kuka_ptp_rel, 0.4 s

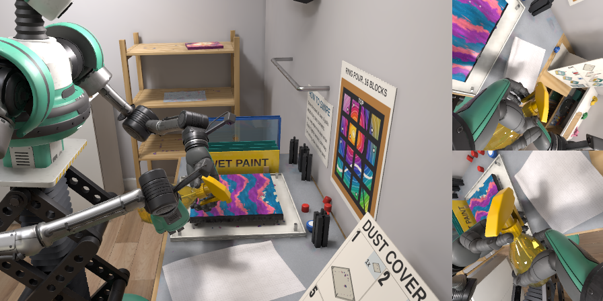R joints -5 46 3 118 92 -87 81, 339 -171 170, -31 93 -17, 39 -3 -92, 78, tips 16 0 126, 21 93 127, 4 94 126, -12 96 122, -28 92 108. L joints 39 11 -52 98 57 -63 123, 419 -196 197, -17 -98 -9, -40 -1 92, 42, tips 17 -21 124, 21 -77 125, 5 -78 125, -13 -74 122, -28 -76 109. Torso joints 287. Base. Camera 443 -943 613, 4 92 -39, 100 -5 -2

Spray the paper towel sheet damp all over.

R: GRIP(63.0)
L: GRIP(39.5)
L: SET_thumb({thumb_x 0.6, thumb_y 27.2, thumb_z 7.9})
L: SET_index({index_x -0.1, index_y -21.5, index_z 4.2})
L: SET_middle({middle_x 0.8, middle_y -6.9, middle_z 1.6})
L: SET_ring({ring_x 0.0, ring_y -2.3, ring_z 0.0})
L: SET_little({little_x 0.0, little_y -2.0, little_z 0.0})
